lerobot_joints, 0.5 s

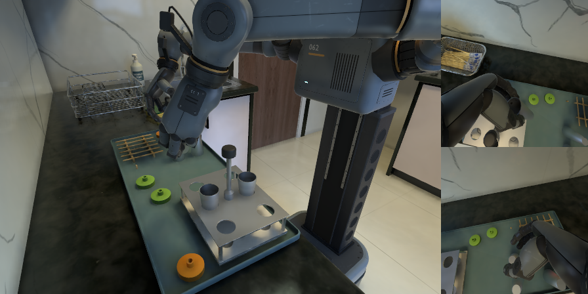R joints 47 80 -40 117 84 -68 98, 584 -214 160, -7 67 -74, 73 -47 -49, 44, tips 16 16 124, 26 77 125, 6 77 124, -13 41 66. L joints 99 54 -86 82 109 -66 87, 670 58 220, -28 -62 -73, -75 -34 57, 33, tips 16 -21 124, 26 -69 124, 6 -70 124, -14 -42 57. Torso joints 629. Base. Camera 851 462 428, -49 -73 -48, -82 57 -2
{"right_j1.pos": 47.2, "right_j2.pos": 80.5, "right_j3.pos": -40.4, "right_j4.pos": 116.9, "right_j5.pos": 83.8, "right_j6.pos": -67.9, "right_j7.pos": 97.9, "right_grip.pos": 46, "right_thumb_x.pos": 16.3, "right_thumb_y.pos": 16.4, "right_thumb_z.pos": 123.8, "right_index_x.pos": 26.3, "right_index_y.pos": 76.8, "right_index_z.pos": 124.6, "right_middle_x.pos": 5.6, "right_middle_y.pos": 77.3, "right_middle_z.pos": 124.2, "right_ring_x.pos": -13.1, "right_ring_y.pos": 40.6, "right_ring_z.pos": 66.4, "left_j1.pos": 99.1, "left_j2.pos": 53.5, "left_j3.pos": -85.5, "left_j4.pos": 81.9, "left_j5.pos": 109.5, "left_j6.pos": -66.5, "left_j7.pos": 87.2, "left_grip.pos": 34, "left_thumb_x.pos": 16.4, "left_thumb_y.pos": -20.8, "left_thumb_z.pos": 123.7, "left_index_x.pos": 25.6, "left_index_y.pos": -69.4, "left_index_z.pos": 124.5, "left_middle_x.pos": 5.6, "left_middle_y.pos": -70.5, "left_middle_z.pos": 124.3, "left_ring_x.pos": -13.5, "left_ring_y.pos": -42.4, "left_ring_z.pos": 56.7, "t1.pos": 628.9, "forward.pos": 0.0, "left.pos": 0.0, "turn_left.pos": 0.0}

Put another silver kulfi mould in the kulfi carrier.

{"right_j1.pos": 57.5, "right_j2.pos": 71.0, "right_j3.pos": -58.0, "right_j4.pos": 123.5, "right_j5.pos": 51.3, "right_j6.pos": -86.2, "right_j7.pos": 94.8, "right_grip.pos": 46, "right_thumb_x.pos": 16.4, "right_thumb_y.pos": 15.6, "right_thumb_z.pos": 123.8, "right_index_x.pos": 26.2, "right_index_y.pos": 76.5, "right_index_z.pos": 124.6, "right_middle_x.pos": 5.6, "right_middle_y.pos": 78.0, "right_middle_z.pos": 124.2, "right_ring_x.pos": -13.3, "right_ring_y.pos": 40.6, "right_ring_z.pos": 66.5, "left_j1.pos": 101.5, "left_j2.pos": 68.4, "left_j3.pos": -99.2, "left_j4.pos": 107.3, "left_j5.pos": 74.3, "left_j6.pos": -60.7, "left_j7.pos": 81.8, "left_grip.pos": 19, "left_thumb_x.pos": 17.7, "left_thumb_y.pos": -36.7, "left_thumb_z.pos": 120.6, "left_index_x.pos": 24.6, "left_index_y.pos": -61.8, "left_index_z.pos": 122.6, "left_middle_x.pos": 5.6, "left_middle_y.pos": -62.7, "left_middle_z.pos": 121.7, "left_ring_x.pos": -13.4, "left_ring_y.pos": -42.2, "left_ring_z.pos": 56.5, "t1.pos": 628.3, "forward.pos": 0.0, "left.pos": 0.0, "turn_left.pos": 0.0}
